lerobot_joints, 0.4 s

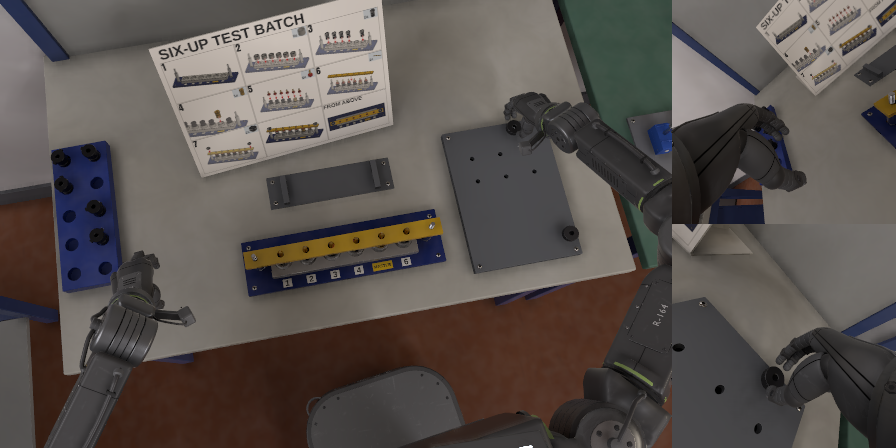R joints 92 57 -121 70 92 -26 15, 622 -417 28, 0 0 -100, 100 4 0, 29, tips 13 18 104, 20 61 106, 6 60 105, -8 34 56, -18 33 50. L joints 106 81 -104 122 67 -63 46, 484 330 186, 0 0 -100, -100 0 0, 52, tips 12 -7 104, 20 -71 105, 5 -72 105, -9 -34 55, -18 -33 50. Torso joints 749. Base. Camera 246 88 1170, 24 -7 -97, -30 -95 0
{"right_j1.pos": 91.7, "right_j2.pos": 56.6, "right_j3.pos": -120.9, "right_j4.pos": 69.9, "right_j5.pos": 91.6, "right_j6.pos": -26.3, "right_j7.pos": 15.4, "right_grip.pos": 36, "right_thumb_x.pos": 12.9, "right_thumb_y.pos": 18.4, "right_thumb_z.pos": 104.4, "right_index_x.pos": 20.1, "right_index_y.pos": 60.6, "right_index_z.pos": 105.6, "right_middle_x.pos": 5.5, "right_middle_y.pos": 60.1, "right_middle_z.pos": 105.2, "right_ring_x.pos": -8.0, "right_ring_y.pos": 34.0, "right_ring_z.pos": 55.8, "right_little_x.pos": -17.7, "right_little_y.pos": 32.5, "right_little_z.pos": 50.3, "left_j1.pos": 106.1, "left_j2.pos": 81.3, "left_j3.pos": -103.5, "left_j4.pos": 122.0, "left_j5.pos": 67.3, "left_j6.pos": -63.3, "left_j7.pos": 46.2, "left_grip.pos": 64, "left_thumb_x.pos": 12.4, "left_thumb_y.pos": -6.9, "left_thumb_z.pos": 104.3, "left_index_x.pos": 19.7, "left_index_y.pos": -71.3, "left_index_z.pos": 105.4, "left_middle_x.pos": 5.2, "left_middle_y.pos": -71.6, "left_middle_z.pos": 105.2, "left_ring_x.pos": -8.6, "left_ring_y.pos": -34.2, "left_ring_z.pos": 55.0, "left_little_x.pos": -18.1, "left_little_y.pos": -33.0, "left_little_z.pos": 50.0, "t1.pos": 749.3, "forward.pos": 0.0, "left.pos": 0.0, "turn_left.pos": 0.0}

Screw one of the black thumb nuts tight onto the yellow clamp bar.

{"right_j1.pos": 89.9, "right_j2.pos": 55.8, "right_j3.pos": -120.7, "right_j4.pos": 68.6, "right_j5.pos": 91.8, "right_j6.pos": -25.0, "right_j7.pos": 15.2, "right_grip.pos": 23, "right_thumb_x.pos": 13.3, "right_thumb_y.pos": 26.4, "right_thumb_z.pos": 102.8, "right_index_x.pos": 19.2, "right_index_y.pos": 52.9, "right_index_z.pos": 104.4, "right_middle_x.pos": 5.5, "right_middle_y.pos": 53.8, "right_middle_z.pos": 103.9, "right_ring_x.pos": -8.0, "right_ring_y.pos": 34.0, "right_ring_z.pos": 54.8, "right_little_x.pos": -17.7, "right_little_y.pos": 32.5, "right_little_z.pos": 49.4, "left_j1.pos": 106.1, "left_j2.pos": 81.3, "left_j3.pos": -103.5, "left_j4.pos": 122.0, "left_j5.pos": 67.3, "left_j6.pos": -63.3, "left_j7.pos": 46.2, "left_grip.pos": 65, "left_thumb_x.pos": 12.5, "left_thumb_y.pos": -6.8, "left_thumb_z.pos": 104.3, "left_index_x.pos": 19.7, "left_index_y.pos": -71.3, "left_index_z.pos": 105.3, "left_middle_x.pos": 5.2, "left_middle_y.pos": -71.7, "left_middle_z.pos": 105.3, "left_ring_x.pos": -8.6, "left_ring_y.pos": -34.2, "left_ring_z.pos": 54.6, "left_little_x.pos": -17.9, "left_little_y.pos": -33.1, "left_little_z.pos": 50.0, "t1.pos": 749.3, "forward.pos": 0.0, "left.pos": 0.2, "turn_left.pos": 0.0}
